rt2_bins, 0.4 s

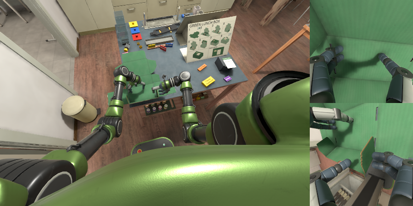R 491 -132 72, 12 56 -82, 5 -83 -56, 43, tips 0 -31 130, 12 30 131, -12 30 131. L 593 0 19, 0 1 -100, 0 -100 -1, 84, tips 0 51 145, 12 -50 146, -12 -50 147. Base. Camera 88 -16 821, 40 -10 -91, -26 -97 0

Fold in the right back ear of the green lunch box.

0 177 102 132 125 104 117 166 128 128 128 128 128 128 128 128 128 127 128 129 131 96 128 69 128 128 128 128 128 128 128 128 128 128 128 128
